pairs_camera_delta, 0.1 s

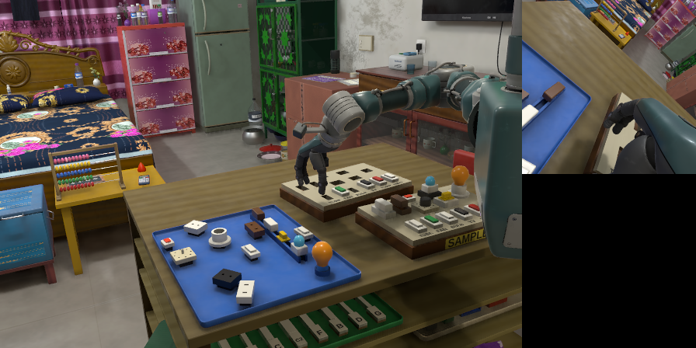R 126 25 1186, 6 94 34, -47 -28 84, 62, tips 15 8 124, 24 85 126, 6 85 125, -10 40 66, -21 39 60. Base. Camera 528, -6 -94 -33

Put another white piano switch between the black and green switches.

position x=-39 y=+20 z=-36 rotation rx=-0.1 ry=+0.0 rz=+0.0 grip=-1 thumb thumb_x=+1 thumb_y=+1 thumb_z=+0 index index_x=+0 index_y=+0 index_z=+0 middle middle_x=+0 middle_y=+0 middle_z=+0 ring ring_x=+0 ring_y=+0 ring_z=-1 little little_x=+0 little_y=+0 little_z=+0 | base forward=+0 left=+0 turn_left=+0.0
